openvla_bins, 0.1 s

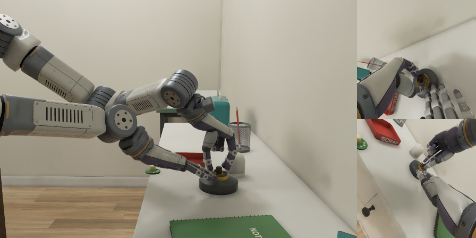R -12 179 764, 17 98 11, 88 -21 43, 30, tips 55 104 75, 27 143 97, 4 153 102, -18 145 97, -40 122 87. L 102 116 838, 0 99 17, -90 7 -44, 32, tips 15 -22 125, 24 -68 126, 6 -71 126, -10 -41 66, -21 -39 59. Base. Camera 318, 0 -99 -17

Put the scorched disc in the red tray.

128 128 128 128 128 128 78 128 128 128 128 128 128 128 128 128 128 128 128 128 128 128 128 128 128 128 128 128 62 128 121 127 127 131 127 128 132 127 128 128 128 128 128 127 128 128 128
